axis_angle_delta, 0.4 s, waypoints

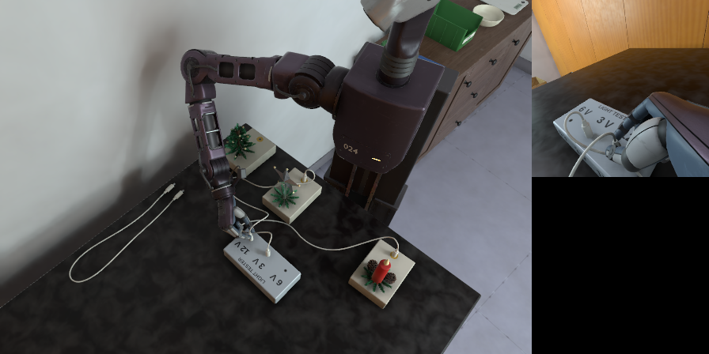R 314 -199 1075, -9 75 -65, 99 12 0, 1, tips 13 29 104, 13 49 104, 6 36 58, -8 34 51, -18 33 46. Base. Camera 735 93 2071, -50 -28 -82, -50 87 0

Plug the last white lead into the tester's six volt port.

position: 0.0 -0.1 0.0; rotation: 0.47 0.78 -0.41 0.1; gripper: 1.5; thumb: 0.0 -0.9 0.1; index: -0.1 1.0 0.1; middle: 0.0 0.0 0.3; ring: 0.0 0.0 0.3; little: 0.1 0.0 0.4
base: 0.0 0.0 0.0
